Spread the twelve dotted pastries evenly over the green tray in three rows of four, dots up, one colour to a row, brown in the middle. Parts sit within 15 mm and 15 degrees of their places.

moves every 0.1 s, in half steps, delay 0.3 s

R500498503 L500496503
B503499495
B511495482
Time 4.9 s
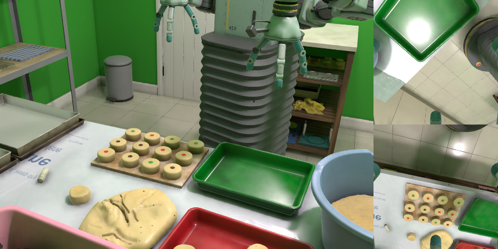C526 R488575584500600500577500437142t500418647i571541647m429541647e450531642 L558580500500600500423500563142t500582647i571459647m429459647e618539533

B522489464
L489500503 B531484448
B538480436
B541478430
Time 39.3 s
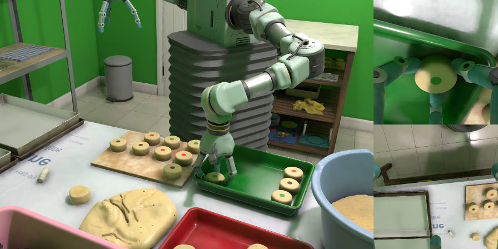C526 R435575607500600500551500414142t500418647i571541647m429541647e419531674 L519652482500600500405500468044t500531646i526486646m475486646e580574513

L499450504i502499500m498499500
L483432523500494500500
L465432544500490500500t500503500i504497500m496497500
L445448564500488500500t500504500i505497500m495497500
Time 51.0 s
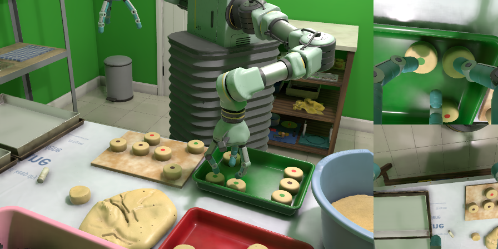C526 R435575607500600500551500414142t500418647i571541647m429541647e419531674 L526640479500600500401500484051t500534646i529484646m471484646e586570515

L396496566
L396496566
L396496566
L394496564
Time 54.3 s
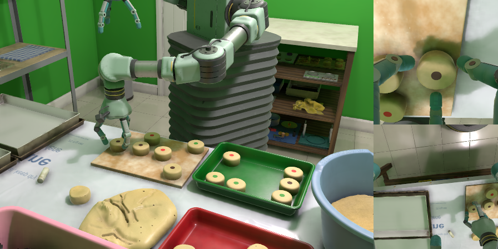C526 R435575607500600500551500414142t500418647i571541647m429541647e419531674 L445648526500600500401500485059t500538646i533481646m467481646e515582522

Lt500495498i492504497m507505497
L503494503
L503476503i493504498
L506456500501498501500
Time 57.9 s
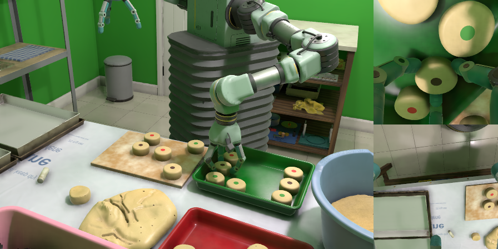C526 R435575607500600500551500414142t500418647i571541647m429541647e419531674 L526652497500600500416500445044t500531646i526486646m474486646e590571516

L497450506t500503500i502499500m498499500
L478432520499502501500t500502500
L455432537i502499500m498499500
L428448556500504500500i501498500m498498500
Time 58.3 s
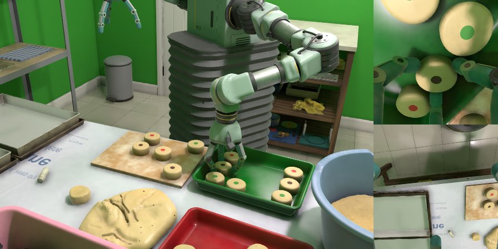C526 R435575607500600500551500414142t500418647i571541647m429541647e419531674 L526649497500600500417500445048t500533646i528485646m472485646e591570517

L413470566t500504500i504497500m495497500
L404488571501504499500
L403496573500504500500i503498501m497498501
L403496573500504500500
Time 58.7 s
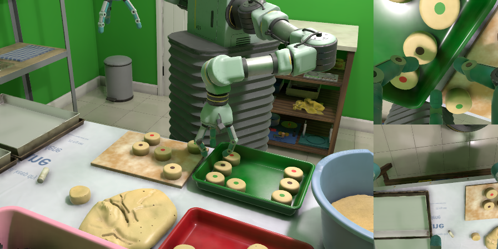C526 R435575607500600500551500414142t500418647i571541647m429541647e419531674 L515639505500600500416500446053t500535646i530483646m470483646e585571514

L403496573500504500500
L404496574500504500500
L404498574
L404498574499504501500
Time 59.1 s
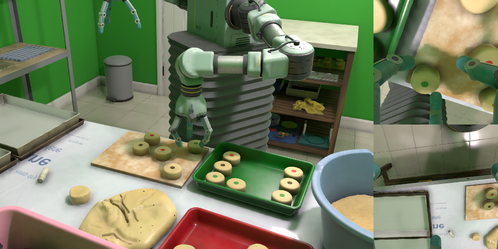C526 R435575607500600500551500414142t500418647i571541647m429541647e419531674 L498639517500600500414500448060t500538646i533481647m467481647e568576511

L406500573500504500500
L416506563
L431512553500504500500
L459512533
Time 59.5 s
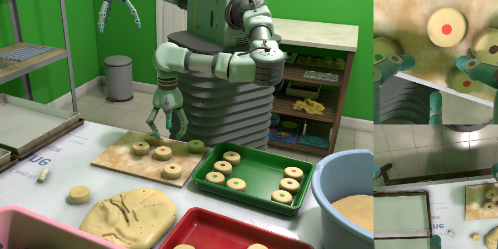C526 R435575607500600500551500414142t500418647i571541647m429541647e419531674 L482639529500600500413500450060t500538646i533481647m467481647e553579511

L483506517
hold
hold
hold
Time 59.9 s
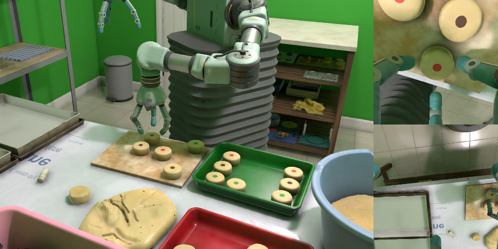C526 R435575607500600500551500414142t500418647i571541647m429541647e419531674 L471642537501600500412500452060t500538646i533481647m467481647e537582514

L500514503
L500532503
L500542503
L501536501t500497501i496502500m504502500
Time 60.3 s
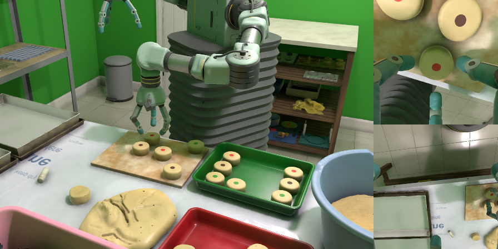C526 R435575607500600500551500414142t500418647i571541647m429541647e419531674 L471642537500600500412500452060t500538646i533481647m467481647e537583514

L501524501t500489501i489506500m511506500
Lt500491501i493504500m507504500
L500502503t500496498i494504498m506504498
Lt500494497i491505496m509506496
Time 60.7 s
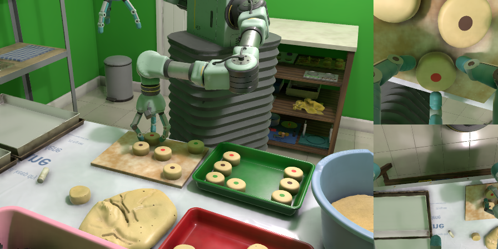C526 R435575607500600500551500414142t500418647i571541647m429541647e419531674 L471649537500600500412500452056t500536647i531482647m469482647e538586515

hold
L500494503i492504497m508504497
L500476503
L504456501500498500500
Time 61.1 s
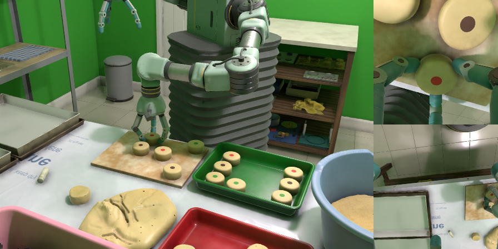C526 R435575607500600500551500414142t500418647i571541647m429541647e419531674 L471650537500600500412500452046t500531646i526485646m473485646e538587515

L525440491500490500500m507504498
L552438481500482500500
L585454465500476500500
L609472455500476500500
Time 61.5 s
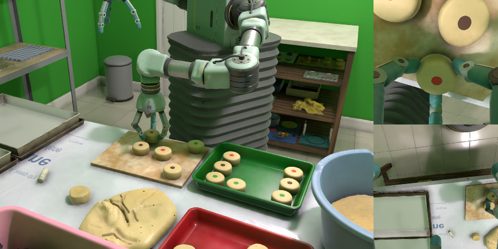C526 R435575607500600500551500414142t500418647i571541647m429541647e419531674 L472644537500600500413500451045t500531646i526485646m473485646e539584514

L623488450500474500500
L627494448500476500500
L625498450500476500500
L625498450500476500500
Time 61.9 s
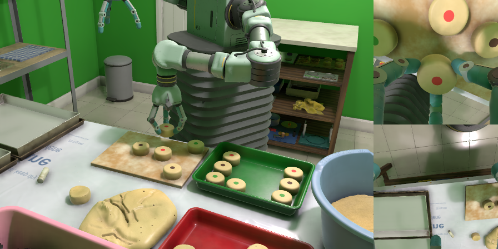C526 R435575607500600500551500414142t500418647i571541647m429541647e419531674 L486638530500600500420500440044t500531646i526485646m474485646e551580512

L625498450500474500500
L625496450501474499500
L625496450501476499500
L625496450500476500500
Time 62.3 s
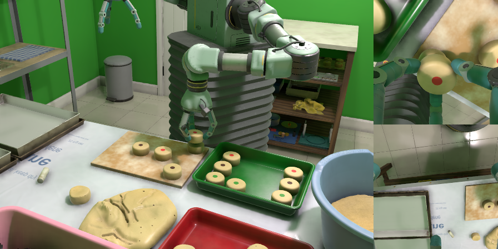C526 R435575607500600500551500414142t500418647i571541647m429541647e419531674 L509638521499600500430500428044t500530646i526485646m474485646e576575513

L627496448499476499500
L627496448499476499500
L627498448499476499500e578454552
L623500450500474500500
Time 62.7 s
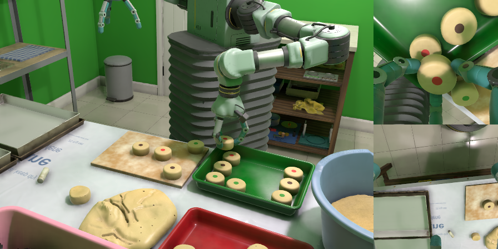C526 R435575607500600500551500414142t500418647i571541647m429541647e419531674 L534639510500600500444500417044t500530646i526485646m474485646e602563522

L607506457500474500500
L585512465500476500500
L551510483
L523504494
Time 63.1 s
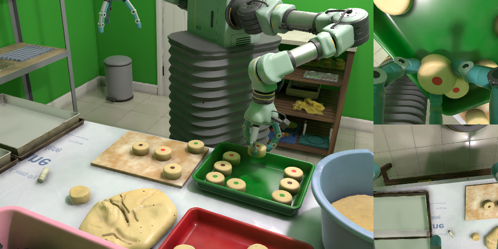C526 R435575607500600500551500414142t500418647i571541647m429541647e419531674 L554639501500600500456500410044t500530646i526486646m474485646e613556529

L504498501499498499500
hold
hold
L500520503500502500500
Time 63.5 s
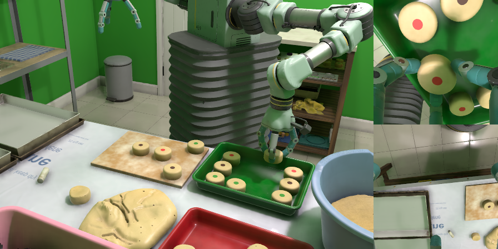C526 R435575607500600500551500414142t500418647i571541647m429541647e419531674 L562641498500600500464500407043t500530646i526486646m474485646e617553533

L500544503
L500558503500504500500
L501550501499504501500
L500532503
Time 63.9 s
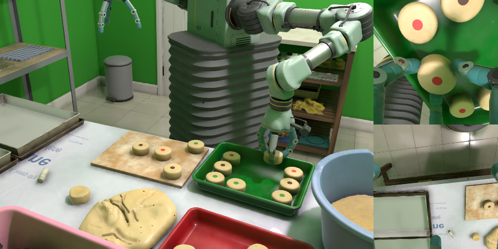C526 R435575607500600500551500414142t500418647i571541647m429541647e419531674 L562643498500600500463500407043t500530646i526486646m474485646e617554532

L501518504
hold
Lt500497499i495503499m505502498
Lt500499500i498501500m502501500
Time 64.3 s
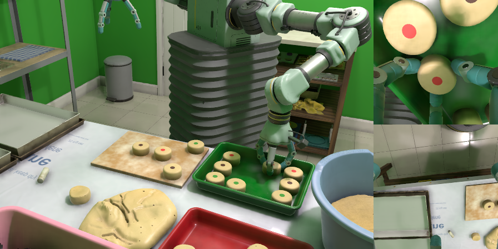C526 R435575607500600500551500414142t500418647i571541647m429541647e419531674 L562652498500600500462500408043t500530646i525486646m474485646e614556530

L501492501t500501500i501499500m499499500
L501472501t500502500i502499500m498499500
L497450503t500503500i503498500m497498500
L473432507500502500500i502499500m498499500
L445432513i502499500m498499500
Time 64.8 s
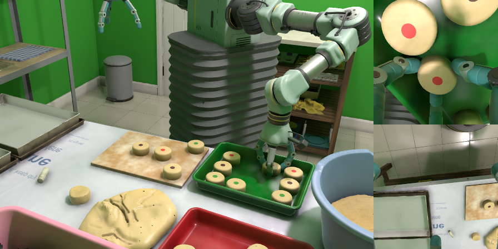C526 R435575607500600500551500414142t500418647i571541647m429541647e419531674 L562652498500600500462500408046t500531646i527485646m473485646e614556530

L411450519t500501500i501499500m499499500
L390472523500502500500t500505500i504497500m496497500
L379488526
L374494528500504500500
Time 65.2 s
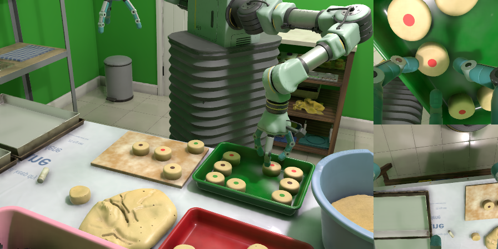C526 R435575607500600500551500414142t500418647i571541647m429541647e419531674 L556641499500600500461500408051t500534646i529484646m471484646e613556529

L374496528
L374496528
L376496526500502500500e391552457
L374496528e385544463
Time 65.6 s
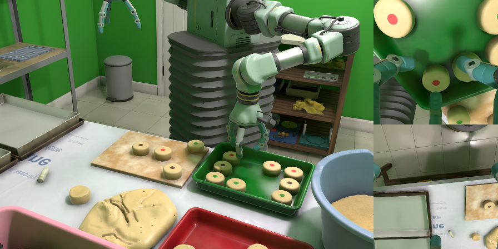C526 R435575607500600500551500414142t500418647i571541647m429541647e419531674 L538639502500600500460500408060t500538646i532481646m467481646e603562522

L376496526499504501500
L376498529
L377498528
L379500526500502500500
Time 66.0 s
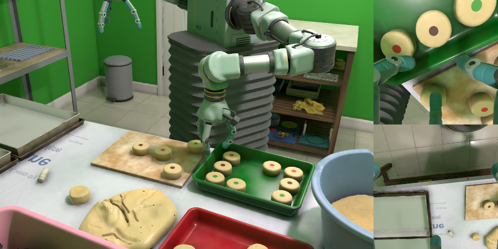C526 R435575607500600500551500414142t500418647i571541647m429541647e419531674 L512639507500600500458500409060t500538646i533481646m467481646e579573513

L393506523
L415514520500504500500
L448512513
hold
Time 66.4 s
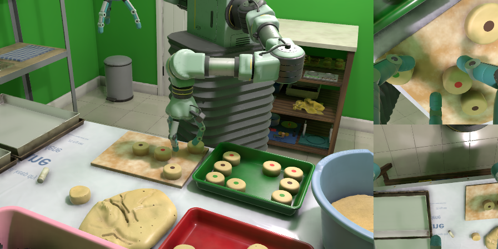C526 R435575607500600500551500414142t500418647i571541647m429541647e419531674 L490639512500600500457500410060t500538646i533481646m467481646e558578511

hold
hold
hold
L500514503
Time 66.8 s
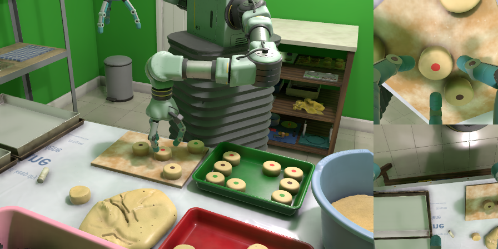C526 R435575607500600500551500414142t500418647i571541647m429541647e419531674 L481642514500600500456500410060t500538646i533481646m467481646e552580512

L500532503
L503542503
L503536503t500497500i497502500m503502500
L501522501t500489500i490506500m510506500
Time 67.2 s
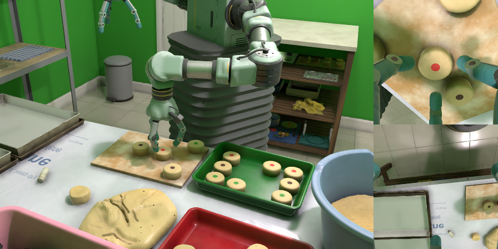C526 R435575607500600500551500414142t500418647i571541647m429541647e419531674 L481643514500600500456500410060t500538646i533481646m467481646e552581512

L500510503t500489500
L500502503t500498500i497502500m503502500
Lt500497499i494503498m506503498
Lt500496498i493504497m507504497
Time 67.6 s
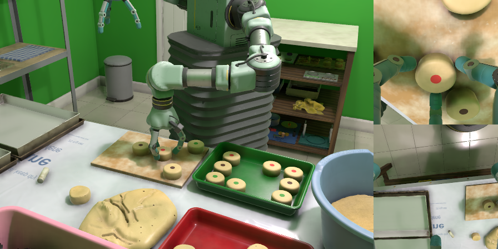C526 R435575607500600500551500414142t500418647i571541647m429541647e419531674 L481650514500600500456500410048t500532646i528484646m472484646e552584512

L500496503t500495498
L500478503
L506456503
L527438498
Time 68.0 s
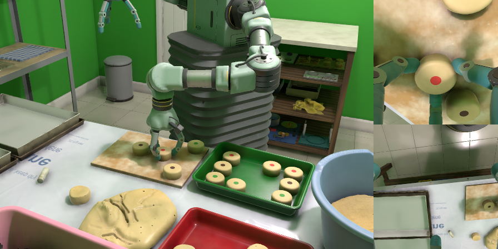C526 R435575607500600500551500414142t500418647i571541647m429541647e419531674 L481650514500600500456500410046t500531646i527485646m473484646e552584512

L555438495
L585452491500498500500
L606472489
L617488486
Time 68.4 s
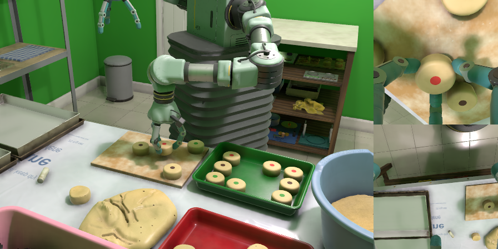C526 R435575607500600500551500414142t500418647i571541647m429541647e419531674 L485641513500600500456500410045t500531646i526485646m473485646e556580511

L620496486
L620496486499498499500
L619496488
L619496488
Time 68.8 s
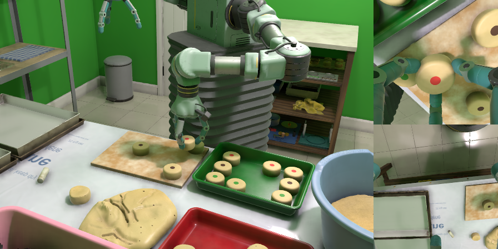C526 R435575607500600500551500414142t500418647i571541647m429541647e419531674 L504638510499600500456500410045t500531646i526485646m474485646e575575512

L620496489
L622498488501498499500m505504498
L617500486
L605506488
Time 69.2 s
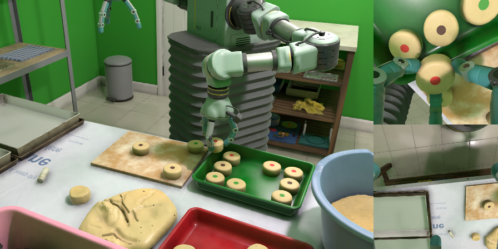C526 R435575607500600500551500414142t500418647i571541647m429541647e419531674 L526638508500600499457499410044t500531646i526485646m474485646e595567518

L586512492
L554510497
L525504500
hold
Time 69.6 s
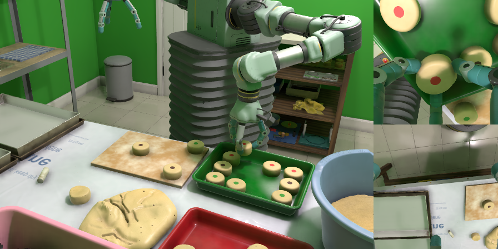C526 R435575607500600500551500414142t500418647i571541647m429541647e419531674 L545640505500600500458500409044t500531646i525486646m474485646e609559526

hold
hold
L499520501
L499544501499500501500
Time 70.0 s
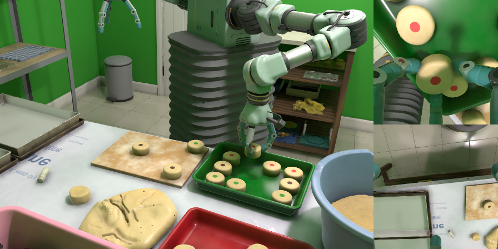C526 R435575607500600500551500414142t500418647i571541647m429541647e419531674 L548641505500600500458500409044t500531646i525486646m474485646e610557527

L500558503
L500550503
L500534503
L500518503
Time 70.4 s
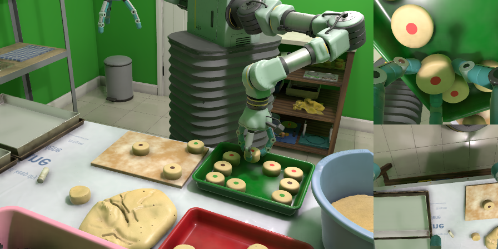C526 R435575607500600500551500414142t500418647i571541647m429541647e419531674 L548647505500600500458500409044t500531646i525486646m474485646e609559526

L503506503
Lt500497499i497502499m504502499
Lt500499500i499501500m501501500
L501492501t500501500i501500500m499500500
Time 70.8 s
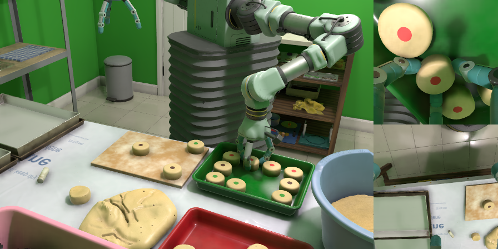C526 R435575607500600500551500414142t500418647i571541647m429541647e419531674 L548652505500600500458500409044t500530646i525486646m474485645e607560525

L500472503t500502500i502499500m498499500
L496450504500502500500t500502500
L473432507500508500500i501499500
L445432513500514500500i502499500m499499500
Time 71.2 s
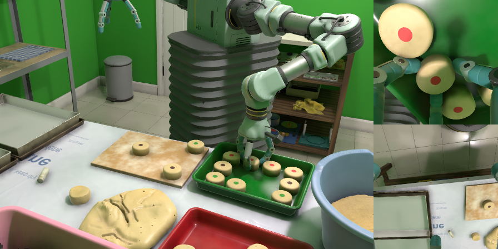C526 R435575607500600500551500414142t500418647i571541647m429541647e419531674 L548651505500600500458500409047t500532646i527485646m472485646e608560525

L408450519500520500500t500501500i502498500
L384470524500522500500t500505501i505497501m496497501
L371488525500522500500i504497501m496497501
L370494526500522500500e385560451
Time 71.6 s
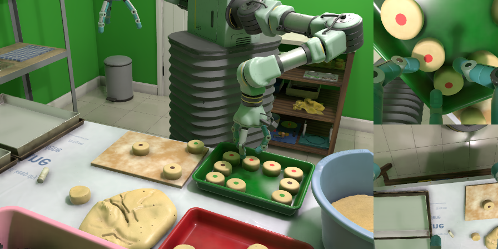C526 R435575607500600500551500414142t500418647i571541647m429541647e419531674 L540640506500600500452499412050t500533646i529484646m471484646e605561523

L369496528500522500500i502499500e377550457
L369496528500522500500m499499500e372542464
L369496528500522500500e367538473
L372496528500522500500e368536483
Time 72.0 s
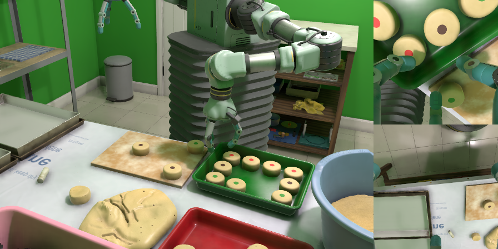C526 R435575607500600500551500414142t500418647i571541647m429541647e419531674 L516639511500600500440500420059t500538647i532481647m468481647e586571515

L370496526499522501500e366530491
L370498526499522501500e364520498
L369498528499522501500
L373498526499522501500
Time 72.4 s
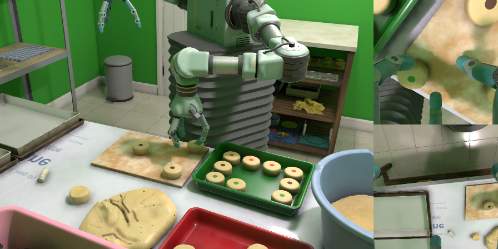C526 R435575607500600500551500414142t500418647i571541647m429541647e419531674 L493639515500600500430500429060t500538647i533481647m467481647e563577511

L388506525499522501500
L412514520499520501500
L448512513499514501500
hold
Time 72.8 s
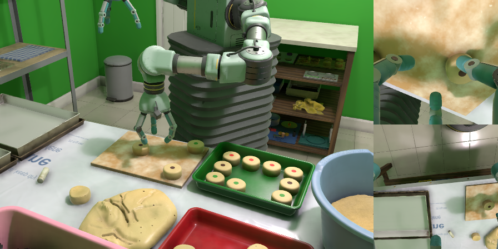C526 R435575607500600500551500414142t500418647i571541647m429541647e419531674 L470639519500600500420500439060t500538647i533481647m467481647e540579513

hold
hold
hold
L501516501
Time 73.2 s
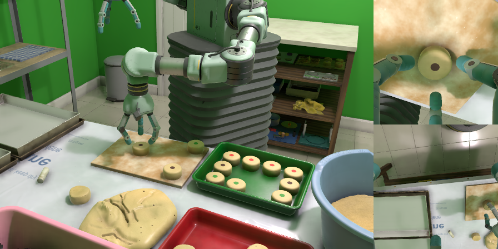C526 R435575607500600500551500414142t500418647i571541647m429541647e419531674 L463641521500600500417500444060t500538647i533481647m467481647e534580515

L501534501
L503544503
L501536504t500495500i496502500m503502500
L501522504500500500500t500488500i489506500m510506500
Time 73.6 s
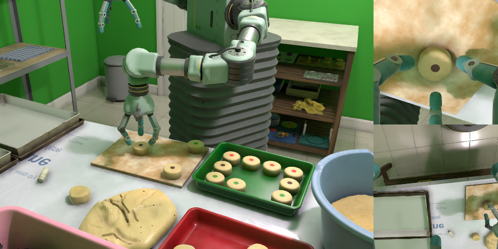C526 R435575607500600500551500414142t500418647i571541647m429541647e419531674 L463644521500600500417499444060t500538647i533481647m467481647e534581515

L500510503t500494500i495503500m505503500
Lt500496499i495503499m506503499
Lt500495497i493504497m508505497
hold
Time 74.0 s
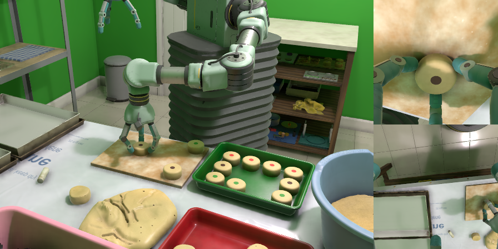C526 R435575607500600500551500414142t500418647i571541647m429541647e419531674 L463649521500600500417500444048t500531647i528484647m472483647e534584515

L500496503
L500476503t500495499
L504456501
L527438493
L554438483
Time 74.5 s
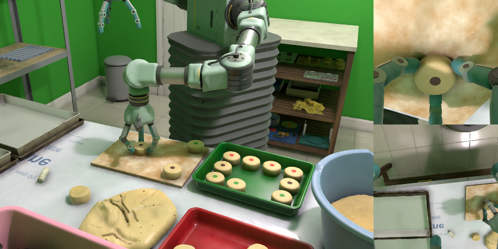C526 R435575607500600500551500414142t500418647i571541647m429541647e419531674 L463650521500600500417500444046t500530646i527485646m473484646e534585516

L585454468
L606472461
L617488455
L620494455
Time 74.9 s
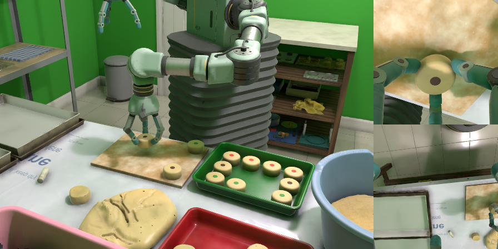C526 R435575607500600500551500414142t500418647i571541647m429541647e419531674 L469640518500600500417499444045t500530646i526485646m473484646e538580513

L620498455
L620496455m506506498
L620496455
L620496455
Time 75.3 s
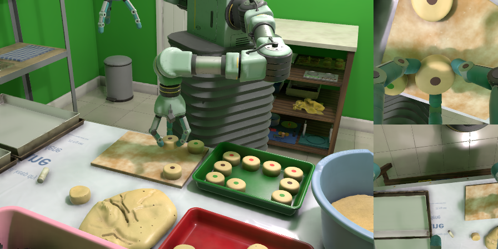C526 R435575607500600500551500414142t500418647i571541647m429541647e419531674 L489638510499600500417499444045t500530646i526485646m473484646e557576511

L620498455
L621498454
L620498455i496502499
L617498455
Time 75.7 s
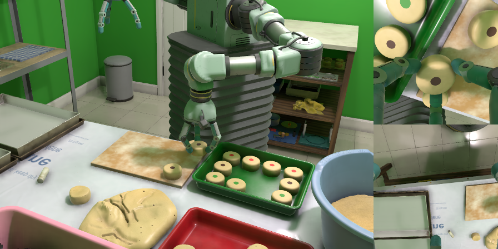C526 R435575607500600500551500414142t500418647i571541647m429541647e419531674 L511638502499600500417499444044t500530646i525486646m473485646e578572513

L603504461
L585510468
L551510483
hold
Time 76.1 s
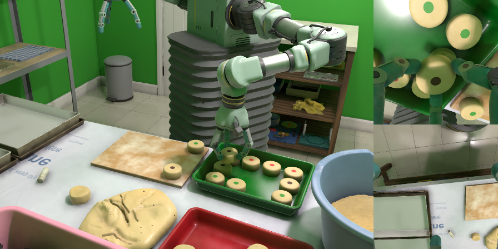C526 R435575607500600500551500414142t500418647i571541647m429541647e419531674 L534639492499600500417500444044t500530646i525486646m473485646e598565519

L504498501
hold
hold
L500522503
